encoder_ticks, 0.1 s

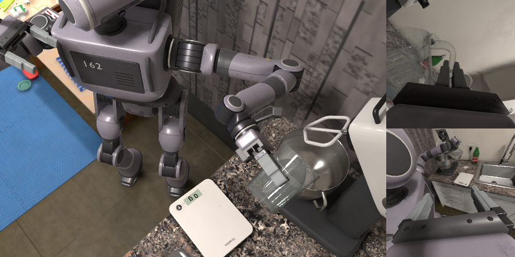R joints 79 40 -14 128 -64 80 11, 265 -98 395, 12 92 -37, 99 -10 6, 94. L joints 139 90 -116 123 -159 81 125, 451 549 340, 72 69 -7, 44 -37 82, 12. Torso joints 380. Camera 803 432 1061, -52 -12 -85, -23 97 0
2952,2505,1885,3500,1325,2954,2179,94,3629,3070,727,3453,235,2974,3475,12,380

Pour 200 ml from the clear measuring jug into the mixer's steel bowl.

2952,2506,1886,3501,1325,2954,2179,94,3631,3080,734,3456,231,2968,3484,0,381
